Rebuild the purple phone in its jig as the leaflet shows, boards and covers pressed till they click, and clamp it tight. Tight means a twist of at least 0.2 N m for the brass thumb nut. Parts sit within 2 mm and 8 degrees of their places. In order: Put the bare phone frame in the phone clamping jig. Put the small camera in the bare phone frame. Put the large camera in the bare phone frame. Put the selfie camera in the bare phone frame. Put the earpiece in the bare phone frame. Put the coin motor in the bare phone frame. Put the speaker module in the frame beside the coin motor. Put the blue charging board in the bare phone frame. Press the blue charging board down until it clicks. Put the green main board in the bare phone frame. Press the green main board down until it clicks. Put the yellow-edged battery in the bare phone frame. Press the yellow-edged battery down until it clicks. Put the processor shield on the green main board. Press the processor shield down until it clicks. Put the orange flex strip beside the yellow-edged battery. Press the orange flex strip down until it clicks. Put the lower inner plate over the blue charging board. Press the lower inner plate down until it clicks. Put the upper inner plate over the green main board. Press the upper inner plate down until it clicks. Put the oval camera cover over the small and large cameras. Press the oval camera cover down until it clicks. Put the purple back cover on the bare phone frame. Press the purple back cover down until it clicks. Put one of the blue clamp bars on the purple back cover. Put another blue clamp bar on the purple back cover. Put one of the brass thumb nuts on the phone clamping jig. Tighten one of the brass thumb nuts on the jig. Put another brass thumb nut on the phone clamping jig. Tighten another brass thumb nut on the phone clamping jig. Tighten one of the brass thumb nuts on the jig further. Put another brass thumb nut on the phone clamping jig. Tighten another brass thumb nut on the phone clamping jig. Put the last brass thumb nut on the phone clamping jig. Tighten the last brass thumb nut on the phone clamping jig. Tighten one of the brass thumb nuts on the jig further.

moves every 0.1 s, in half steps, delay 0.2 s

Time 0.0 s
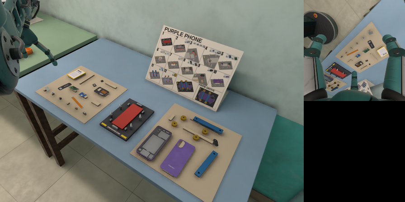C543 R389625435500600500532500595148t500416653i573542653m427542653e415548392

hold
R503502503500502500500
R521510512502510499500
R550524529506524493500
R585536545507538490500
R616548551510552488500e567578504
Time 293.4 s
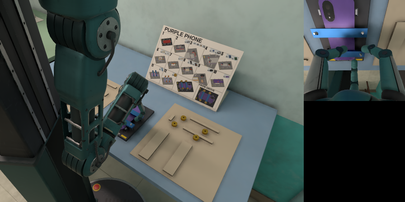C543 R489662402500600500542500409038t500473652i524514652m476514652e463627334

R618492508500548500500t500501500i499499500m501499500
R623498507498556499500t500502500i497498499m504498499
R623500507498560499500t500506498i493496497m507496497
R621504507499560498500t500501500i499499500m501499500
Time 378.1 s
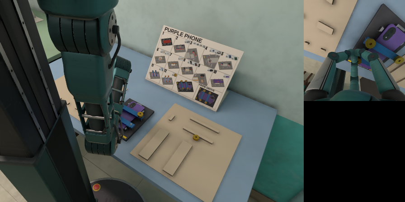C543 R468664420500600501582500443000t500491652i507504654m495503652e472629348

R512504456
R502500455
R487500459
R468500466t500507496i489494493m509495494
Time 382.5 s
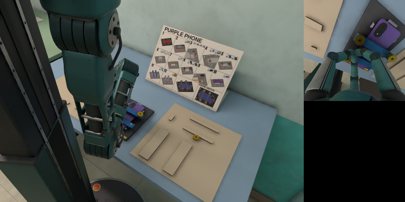C543 R473665413500600501582500443000t500491652i508505652m494504652e471629343

R470500467t500500501i498499501m501499501
R458502480t500500501i497498500
R452502493t500499501i497499500m500500499
R454502510t500502498i493496496m507496495
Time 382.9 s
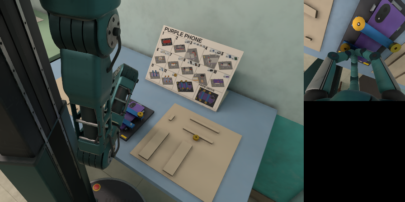C543 R470665407500600500582500443000t500493652i508505653m493504653e470628335

R461502522t500502498i495497497m505497497
R472500532m505497497
R489500545
R507502550
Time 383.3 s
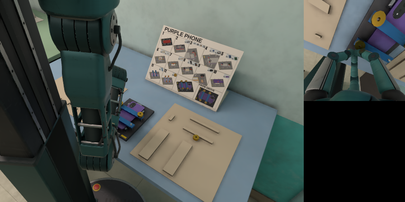C543 R461665408501600500582499443000t500491652i505503652m493504653e472628337

R520502547
R531502536
R539500525i497498498
R543500508
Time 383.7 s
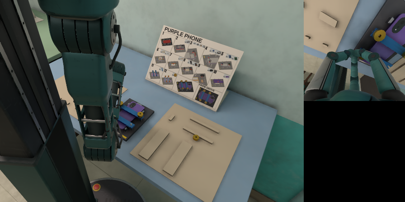C543 R462665417500600500582500443000t500491652i506504652m493504653e472629346

R543504487m503498498
R539504472
R528504460
R515504454
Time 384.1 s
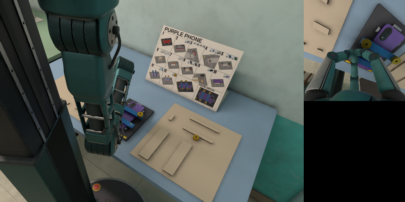C543 R470664419500600501582500443000t500491652i507504653m495503651e472629347

R502500455i496498498
R487500459t500504498i494497496m505497497
R468500466t500508496i488493492m511493493
R458502480t500510494i484491489m515491489
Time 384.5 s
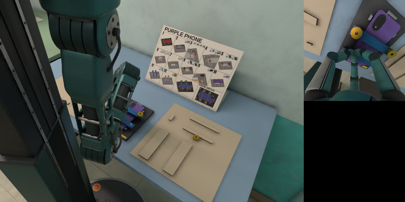C543 R473665410500600501582500443000t500492651i507504652m493504652e470628339

R454502493
R456500508t500504497i493496495m507496495
R461500520t500499500i498499499m502499499
R472500534
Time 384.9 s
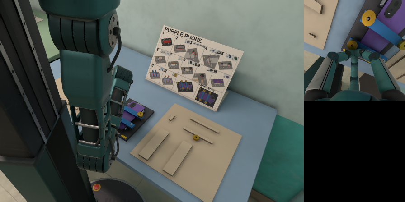C543 R464665407501600500582499443000t500493651i506504651m494503651e471628335

R489500547m502499499
R504502551
R520504547i500500499
R531504536
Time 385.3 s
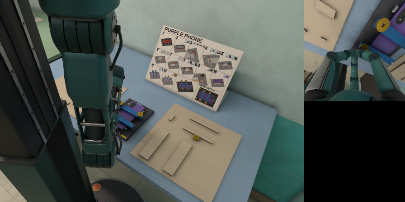C543 R460665413501600500582500443000t500491651i505503651m492504652e472629342

R539500523
R544500506
R545502488
R539504472
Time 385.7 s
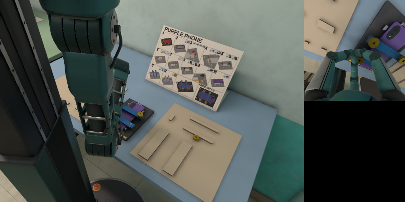C543 R465665420500600500582500443000t500491651i508504651m494503651e472629348

R530504461
R514504456
R502500457t500502499
R487500459t500504498i494497497m504498497
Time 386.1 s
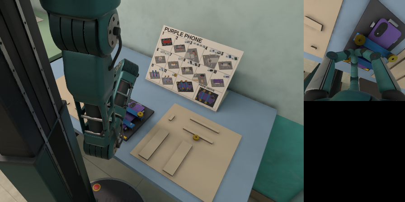C543 R473665413500600501582500443001t500491651i508505651m494504651e471629343

R468502460t500508496i489493493m510494493
R461500475t500509495i485491490m514492490
R468498487t500506497i489493493m511494493
R482488497t500499500i498499499m502499499
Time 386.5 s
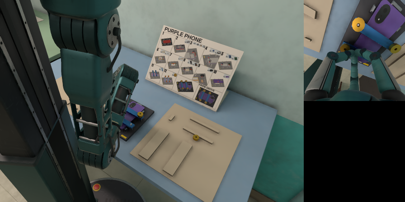C543 R470665407500600500582500443000t500493650i507504651m494504651e470628335

R491478502m501500500
R497478503
Ri498499499
R498496499
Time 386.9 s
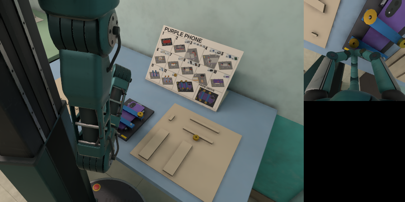C543 R466662406500600500582500443000t500491651i507504651m493504651e470628335

Rt500501500
Rm502499499
Ri497498499
Rt500502500
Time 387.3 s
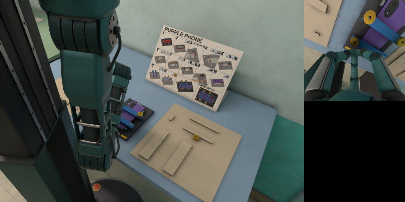C543 R466661406500600500582500443001t500491651i507504651m493504651e470628336

R511494499499502502500t500500499i498499499m501500500
R526482495t500493501i505503500m494504501
R555478495502506501500t500486501i512507501m486508501
R589486502506512500500t500485501i514508501m485509501
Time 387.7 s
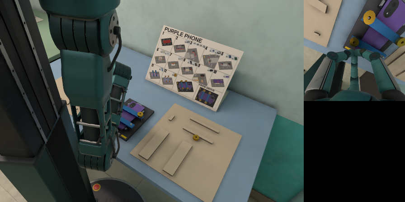C543 R468659406499600500582501442002t500490651i508504651m492505652e470628337

R610494508511516497500t500491501i510506501m490506501
R617496514515516492500
R615498513513518489500
R616500508511518489500m501500500
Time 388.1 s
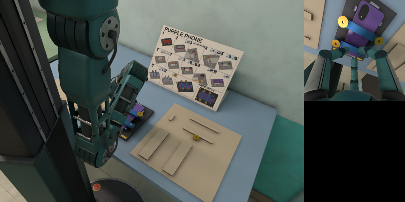C543 R486657407500600506576504436031t500476652i520512652m479512653e468629343

R616502499509520490500
R617504491507522491500
R617504483504524495500t500501500i499500500
R617506477500524500500m501499500
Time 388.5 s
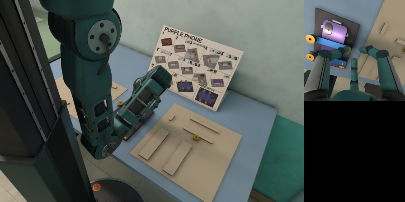C543 R514657408508599515566506425032t500476653i521512653m479512653e473629350

R614506470499526504500
R612508463498528508500
R611508460499528512500
R611508460500528515500
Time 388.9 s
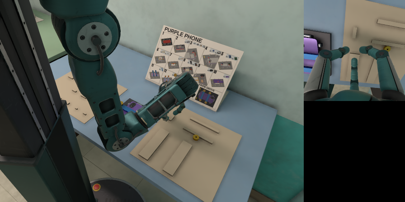C543 R535658403508599514553507415030t500477653i520512653m480512653e486628355

R609506458499528518500
R602506454499530527500
R573512456499526533500
R528520466497518539500
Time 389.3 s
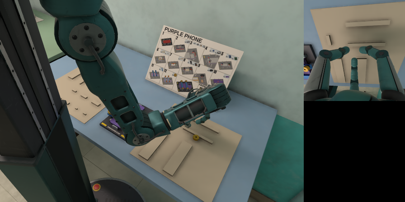C543 R558660395497599512533513406030t500477653i520512653m480512653e506622356

R491520479496510536500
R472512488496504528500
R473504494497502518500
R484500500
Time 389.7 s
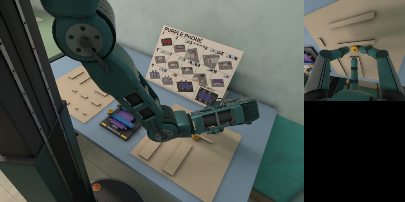C543 R562664388473595512517517403030t500477653i520512653m480512653e516617355

hold
hold
hold
R500516500
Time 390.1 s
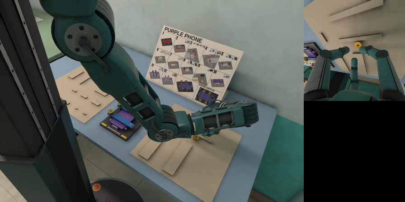C543 R559664388468594511516517403030t500477653i520512653m480512653e515618355

R500530500
R498534499
R500528500
R501518498
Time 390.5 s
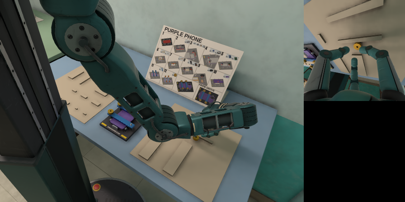C543 R559668388467594511516517403030t500477653i520512653m480512653e515618355

R500510500
R493504502
R484502506
R481500507
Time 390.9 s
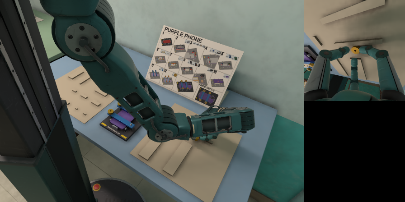C543 R559671388468594511516517403030t500477653i520512653m480512653e514618355

R481500507
R481498507
R481500507
R482500505
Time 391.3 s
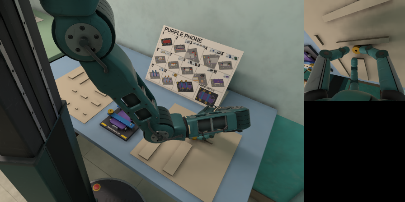C543 R555671389468594511516517403030t500477653i520512653m480512653e511620355

R482500505
R481500507
R481500507
R482500505
